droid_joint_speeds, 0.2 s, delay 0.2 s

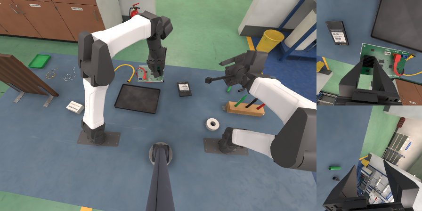R joints -4 -25 143 4 92 61, 410 -292 980, 84 -9 -54, 52 45 73, 75. L joints 36 30 66 73 89 33, 381 36 971, 15 -13 -98, 7 99 -12, 29. Camera -94 4 1478, 49 3 -87, 7 -100 0

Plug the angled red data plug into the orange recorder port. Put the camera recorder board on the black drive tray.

[0.00, 0.00, 0.00, 0.00, 0.00, 0.00, 0.00, -0.02, -0.07, 0.62, 0.11, 0.00, -0.07, 0.74]
